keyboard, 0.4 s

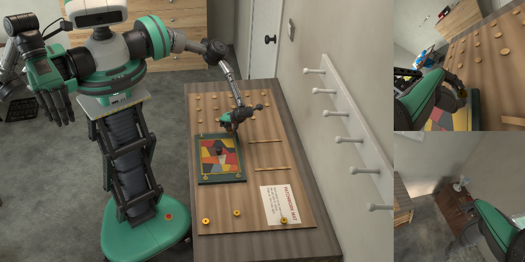R -374 628 823, 0 100 0, 54 0 -84, 96, tips 15 -12 123, 21 106 124, 4 106 125, -13 107 122, -28 104 102. L 116 1256 1427, -3 100 4, 50 5 -87, 19, tips 15 -28 124, 24 -63 126, 6 -62 125, -9 -40 59, -21 -40 54. Base. Camera 1319, -2 66 75, 100 4 0

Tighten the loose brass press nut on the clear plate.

L> q11 z2 thumb -1 13 3 index 2 -12 3 middle 0 -7 2
